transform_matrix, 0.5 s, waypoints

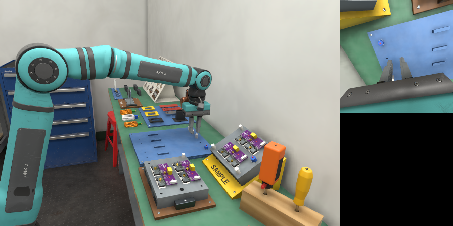R 672 -340 72, -1 0 -100, -73 68 1, 20. Base. Camera -185 -689 497, 82 45 -36, 49 -87 3
matrix: -0.680 -0.734 -0.010 0.672 -0.734 0.680 0.001 -0.340 0.007 0.008 -1.000 0.072; gripper: 0.020
base: 0.000 0.000 0.000

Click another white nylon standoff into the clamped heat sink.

matrix: -0.679 -0.734 -0.004 0.736 -0.734 0.679 0.003 -0.326 0.000 0.005 -1.000 0.042
